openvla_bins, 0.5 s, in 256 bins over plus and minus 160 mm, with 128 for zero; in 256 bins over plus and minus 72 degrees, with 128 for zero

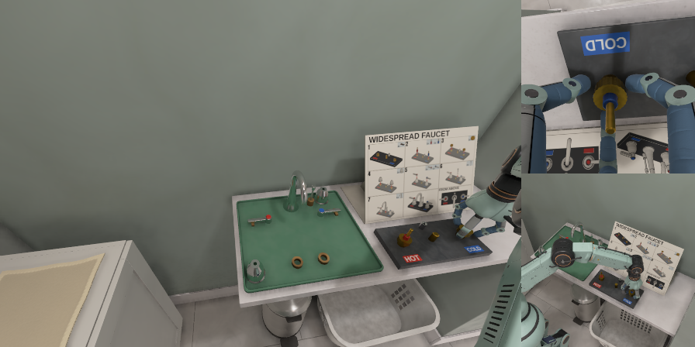R 634 173 664, 0 78 63, -89 -29 35, 43, tips 0 -30 146, 26 15 147, -26 15 146. Base. Camera 604, 0 -78 -63

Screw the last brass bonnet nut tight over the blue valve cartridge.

128 128 128 128 128 128 59 128 132 128 125 126 128 132 126 128 128 128 128
